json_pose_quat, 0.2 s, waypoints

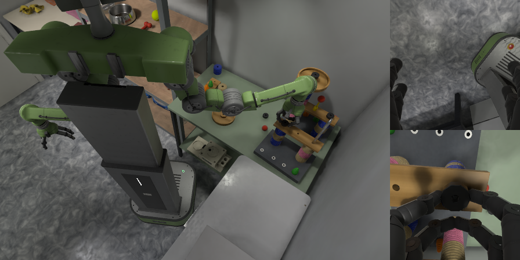R 180 -702 960, 0 0 -100, 49 87 0, 27, tips 18 -20 146, 18 22 146, -18 4 140, -18 -5 140. L 11 507 843, 0 0 -100, 51 -86 0, 126, tips 18 74 147, 18 -74 147, -18 -74 147, -18 74 147. Base. Camera -546 -357 1942, 53 9 -84, 12 -99 -3
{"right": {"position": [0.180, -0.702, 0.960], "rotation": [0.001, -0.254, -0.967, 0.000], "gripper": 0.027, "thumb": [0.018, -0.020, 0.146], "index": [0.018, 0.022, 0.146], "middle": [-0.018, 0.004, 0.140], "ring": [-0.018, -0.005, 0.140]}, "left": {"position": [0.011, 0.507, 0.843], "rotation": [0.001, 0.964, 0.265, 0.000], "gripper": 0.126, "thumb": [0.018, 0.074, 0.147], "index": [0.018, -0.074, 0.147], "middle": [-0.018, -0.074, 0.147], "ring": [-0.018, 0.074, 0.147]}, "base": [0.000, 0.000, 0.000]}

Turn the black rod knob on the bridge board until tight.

{"right": {"position": [0.175, -0.708, 0.961], "rotation": [0.001, -0.491, -0.871, -0.001], "gripper": 0.012, "thumb": [0.018, 0.016, 0.125], "index": [0.018, -0.029, 0.112], "middle": [-0.018, -0.026, 0.118], "ring": [-0.018, 0.026, 0.119]}, "left": {"position": [0.011, 0.507, 0.842]}}
